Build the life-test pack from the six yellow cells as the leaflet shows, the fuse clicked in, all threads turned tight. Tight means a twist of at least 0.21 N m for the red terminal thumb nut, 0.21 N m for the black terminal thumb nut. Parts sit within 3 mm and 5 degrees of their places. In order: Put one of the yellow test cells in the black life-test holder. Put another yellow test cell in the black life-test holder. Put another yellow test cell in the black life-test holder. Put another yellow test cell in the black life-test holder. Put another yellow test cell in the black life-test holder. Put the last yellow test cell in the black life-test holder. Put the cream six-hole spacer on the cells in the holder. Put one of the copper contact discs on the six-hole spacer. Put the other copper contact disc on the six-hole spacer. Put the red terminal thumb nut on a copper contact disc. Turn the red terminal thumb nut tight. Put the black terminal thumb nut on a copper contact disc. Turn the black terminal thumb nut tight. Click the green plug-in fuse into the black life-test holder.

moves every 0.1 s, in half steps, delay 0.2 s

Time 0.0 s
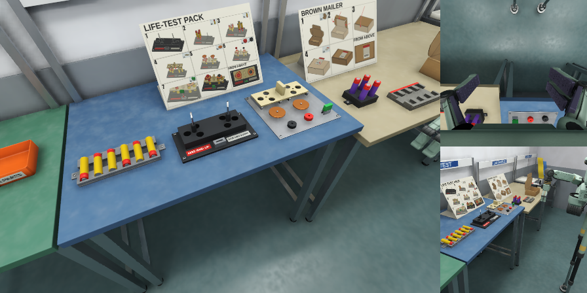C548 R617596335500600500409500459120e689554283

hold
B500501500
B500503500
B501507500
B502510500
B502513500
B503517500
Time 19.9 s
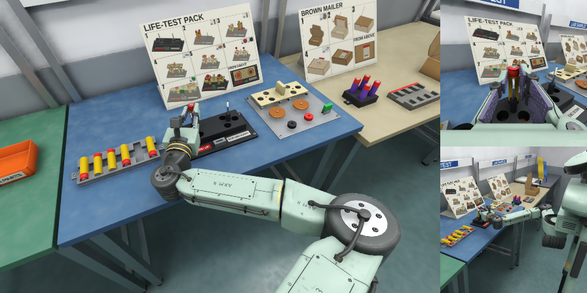C548 R471603378510499599599500490021e547590283

R501512502
R501516502
R500520500
R499522498
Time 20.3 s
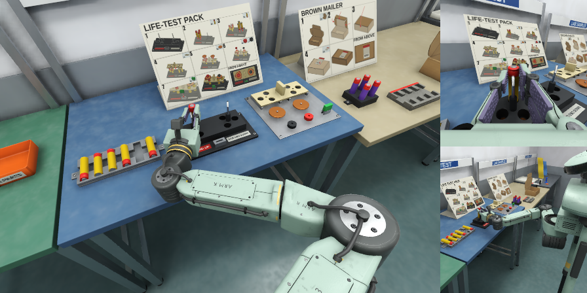C548 R471605378510499599599500490021e547591283

R500524500
R500520500
R500516500498500501500
hold
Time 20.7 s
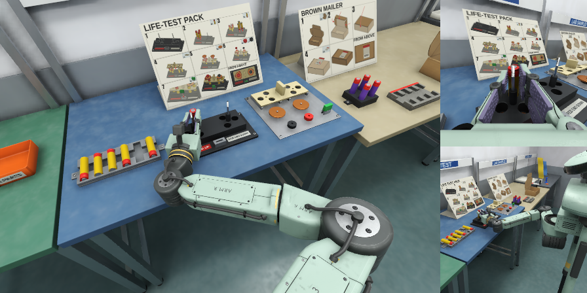C548 R471609378510499599599500490021e547594283

hold
hold
R499500498500500500510
R499500498500500500507
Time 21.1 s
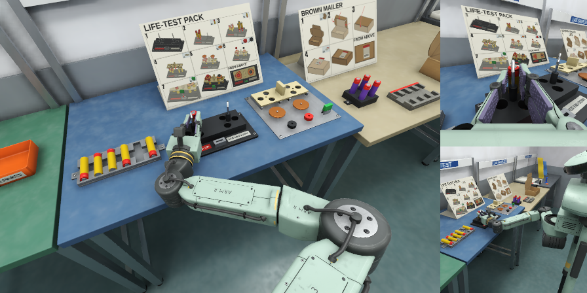C548 R471611378510500599599500490021e547595283

hold
hold
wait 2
R500482500
R500462500
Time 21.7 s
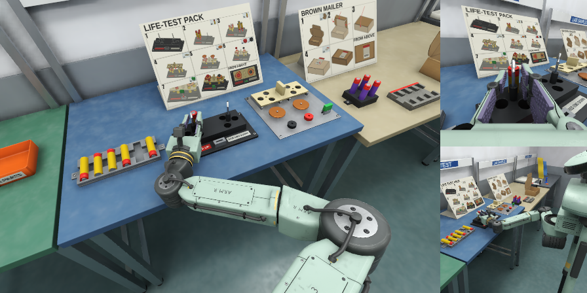C548 R471611378510500599599500490029e546595283

R500450500493500499500
R501446502487498497500
R501450502480494496500e511430486
R499458498473492495500e507424483
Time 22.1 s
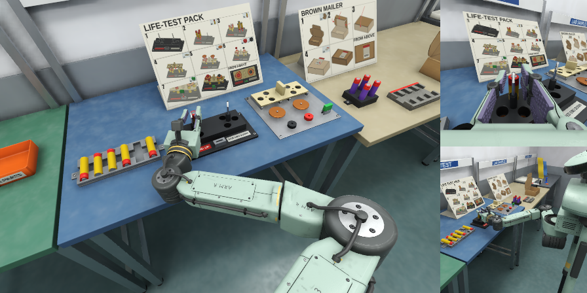C548 R471604378510502599599500490029e547590283

R491466495467492496500e504426485
R482474495464492495500e495436494
R470482493463490494500e481438503
R454492487464490495500e470442512
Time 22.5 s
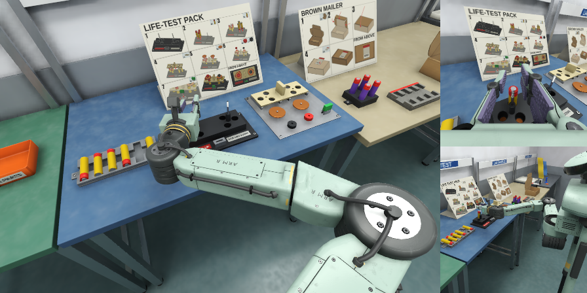C548 R470596378506517598600496494029e548576280

R440498483464492495500e461450524
R429500479463490494500
R427502478463490494500
R427502478464490495500
